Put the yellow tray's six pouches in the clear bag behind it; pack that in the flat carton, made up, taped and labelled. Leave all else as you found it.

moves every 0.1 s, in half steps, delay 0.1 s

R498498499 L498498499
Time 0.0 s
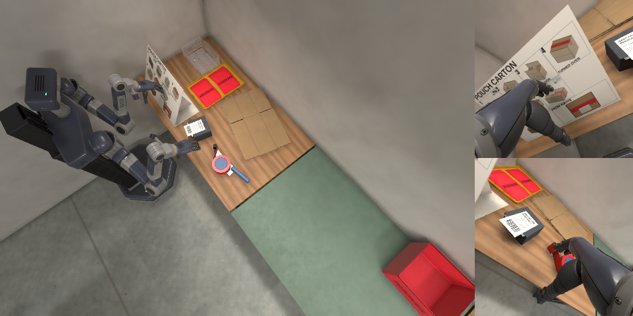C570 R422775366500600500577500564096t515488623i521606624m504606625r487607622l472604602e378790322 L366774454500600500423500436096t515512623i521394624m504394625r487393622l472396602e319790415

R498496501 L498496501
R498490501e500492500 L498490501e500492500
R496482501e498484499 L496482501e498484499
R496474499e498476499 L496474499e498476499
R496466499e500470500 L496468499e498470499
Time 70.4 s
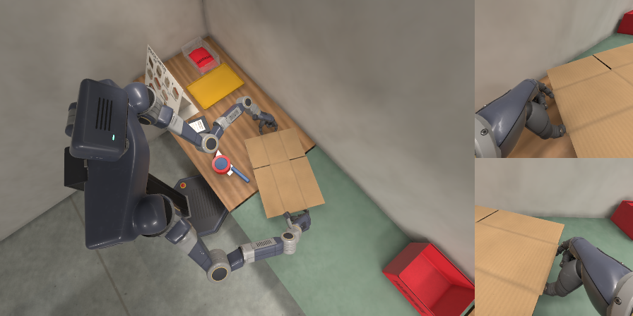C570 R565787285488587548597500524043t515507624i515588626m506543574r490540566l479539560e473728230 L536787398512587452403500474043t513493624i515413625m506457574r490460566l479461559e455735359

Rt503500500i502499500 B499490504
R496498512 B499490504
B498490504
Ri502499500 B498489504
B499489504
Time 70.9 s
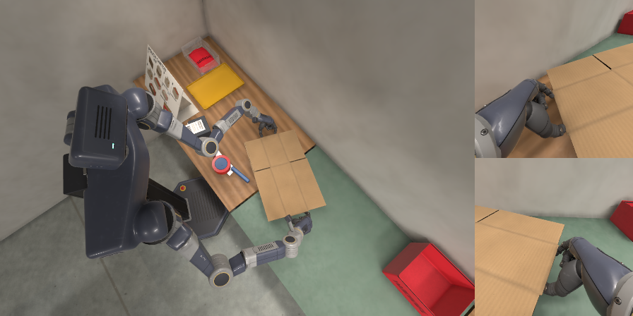C570 R566787282487587548597500526043t515507624i515588626m506543574r490540566l479539560e475728225 L535787395513587453404500473042t513492624i515413626m506457574r490460566l479461559e455735354

B499490505
Lt505500500 B498490505
Li502499500 B498489504
Ri502499500 B499489504
Lt505501500 B499490504
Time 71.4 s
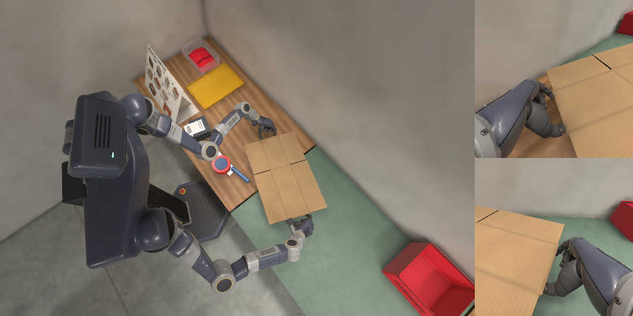C570 R568787279487587548596500527043t515507624i515587625m506543574r490540566l479539560e477728221 L534787391514587453404500471042t513492624i515413626m506457574r490460566l479461559e455735349

B498490504
Rt503499500 Li502500500 B498490504
B499490504
B499490504
Li502499500 B499490504
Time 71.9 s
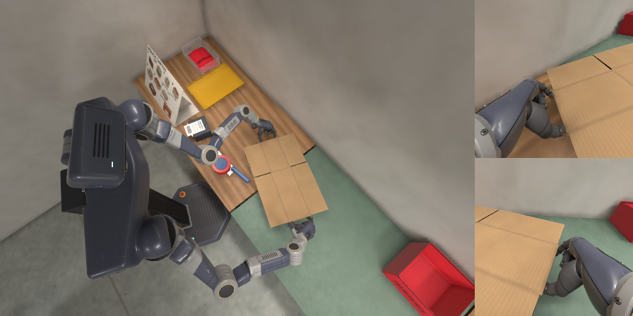C570 R569787275486587548596500529043t515507624i515587625m506543574r490540566l479539560e479728216 L534787388515587453405500469043t513492624i515413625m506457574r490460566l479461559e456735344

Lt505501500 B499490504
Ri501500501 B499491504
B498492503
Li502499500 B498492503
B499492503
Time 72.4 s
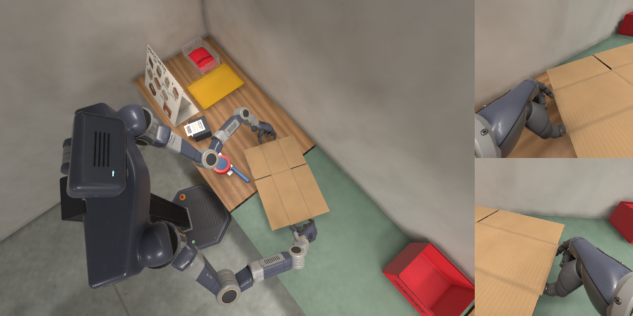C570 R570787273485587548595500530043t514507624i515588626m506543574r490540566l479539560e481728212 L533787384516587453405500468043t513493624i515413625m506457574r490460566l479461559e456735340

B499492503
Rt504500501i502499500 Lt505501500 B499493503
B499494503
Ri502499500 B499494502
B499494502
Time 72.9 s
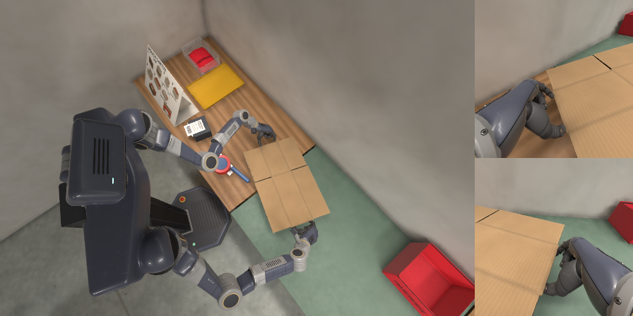C570 R571787270485587547595500531043t514507625i515587626m506543574r490540566l479539560e483728209 L533787382516587454406500467043t513493624i515413625m506457574r490460566l479461559e456735337

B500495502
B500496502
B499496502
Lt505501501 B499497501
Rt504500499 B500497501
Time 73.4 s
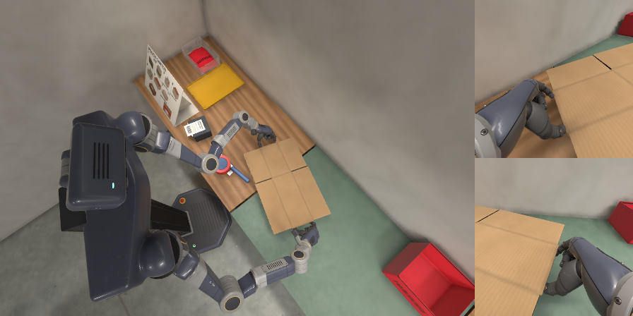C570 R572787269484587547595500532043t514507625i515587625m506543574r490540566l479539560e484728207 L533787380516587454406500466043t513493624i515413625m506457574r490460566l479461559e456735334

hold
hold
Rt504499500i503499500 B500499500
B499497501
B498490504
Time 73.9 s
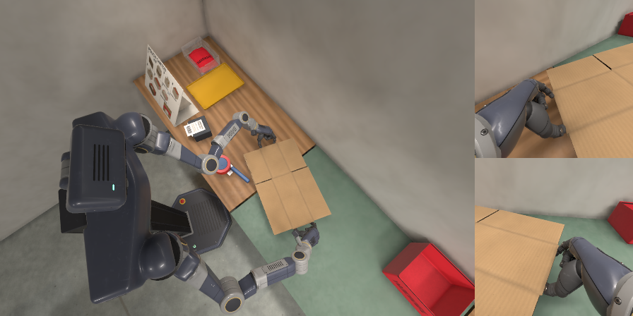C570 R572787269484587547595500532043t515507624i515587625m506543574r490540566l479539560e485728206 L533787380516587454406500466043t513493624i515413625m506457574r490460566l479461559e456735333

Li502498501 B498483507
B498482508
Ri501500501 B498490504
hold
Rt503500501 B501500500
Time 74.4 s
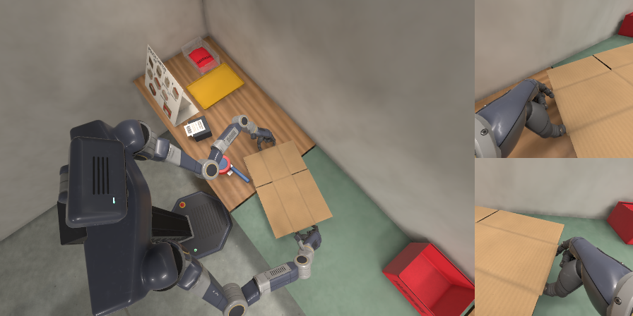C570 R574787264483586547594500534043t515507624i516587625m506543574r490540566l479539560e487728201 L533787374517587454407500464043t513493624i515412626m506457574r490460566l479461559e457735328

Lt506501500 B501499501
B500498501
Ri502499500 B500497501
Lt506502499i502499499 B501496501
B501496502
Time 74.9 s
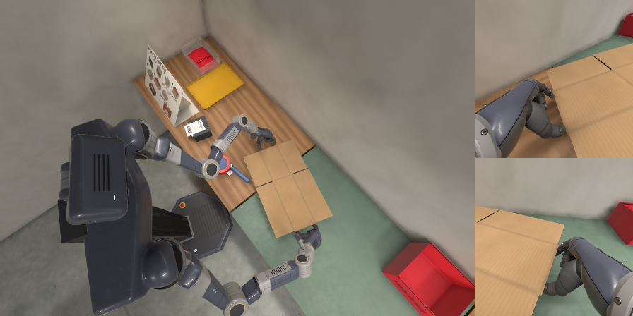C570 R574787265483587547594500534044t515507625i515588626m506543574r490540566l479539560e488728201 L533787376518587454407500464043t513492624i515412626m506457574r490460566l479461559e457735327

B501495503
Lt505501500 B501495503
Ri502500500 B501494502
Lt505500501 B501494502
Rt504500499 B501493503
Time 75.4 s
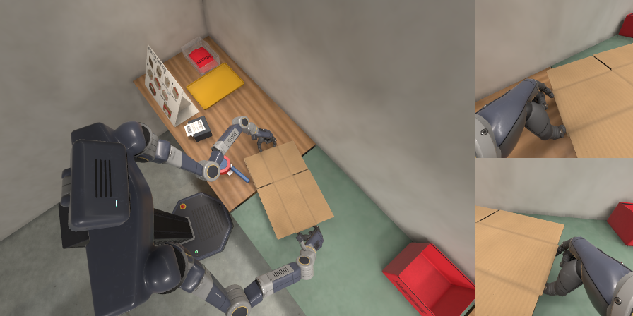C570 R576787264483587547594500535044t515507625i515587626m506543574r490540566l479539560e490728199 L533787374518587454407500463044t513494623i515412625m506457574r490460566l479461559e458735325

B501493504
Ri502499500 Lt506499501i502500501 B501492504
Rt503500500 B501492504
B501491504
B502491504
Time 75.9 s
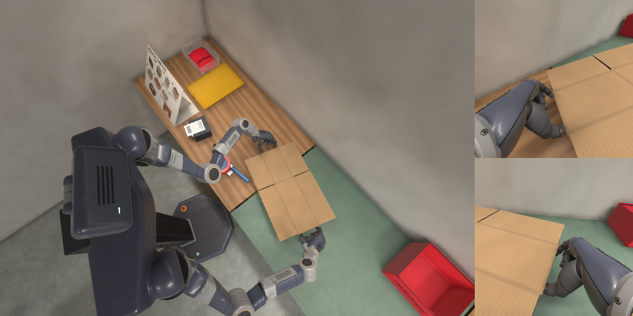C570 R578787263482587546593500537043t515507624i515587625m506543574r490540566l479539560e493728196 L534787372519587454408500462043t513493624i515412625m506457574r490460566l479461559e459735322

B502491504
B501490504
B501490504
B502490505
B502490505
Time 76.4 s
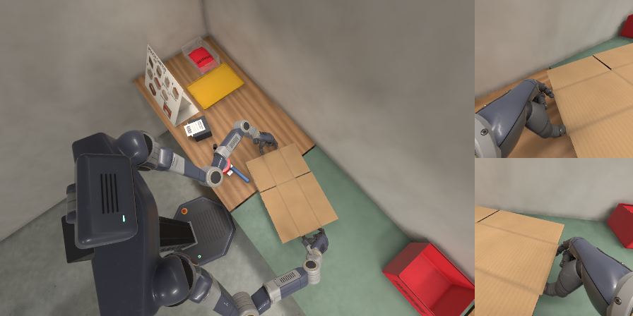C570 R581787261481587546593500538043t515507624i515587625m506543574r490540566l479539560e497728193 L535787369519587455408500460043t513493624i515412626m506457574r490460566l479461559e461735318

B502489505
Rt503500501 Lt506500499 B502489505
Li502501500 B501490505
B501490505
B502489504
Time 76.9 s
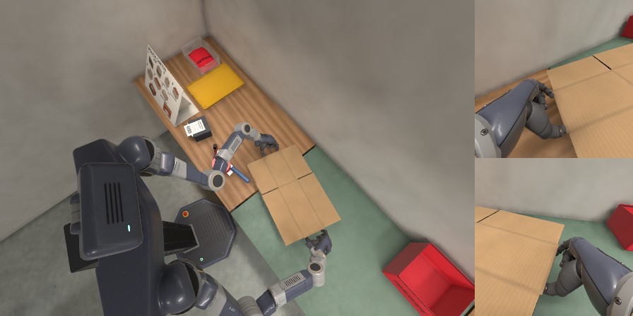C570 R584787259480587546592500540043t515507624i515587625m506543574r490540566l479539560e502728190 L537787367520587455409500459044t513493624i515412625m506457574r490460566l479461559e464735314

Rt503500500i501499501 Lt505499501 B502489504
B502490505
Lt505498501 B502490505
B502490505
B501490505
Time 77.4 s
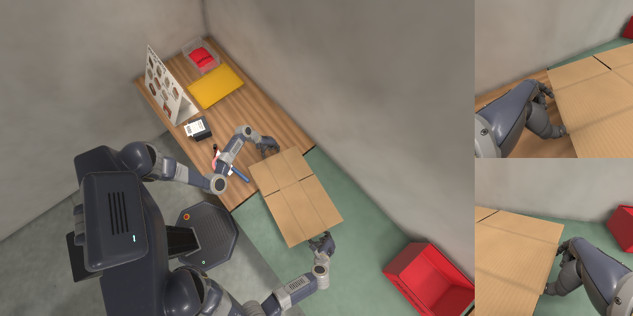C570 R588787257480587546591500541043t515507624i515588626m506543574r490540566l479539560e507728187 L538787364521587456410500457044t513493624i515413625m506457574r490460566l479461559e466735310

B501490504
Rt503499500 Lt505498500 B501491504
Ri502498500 B502491504
B502491504
Lt505497501 B501492504
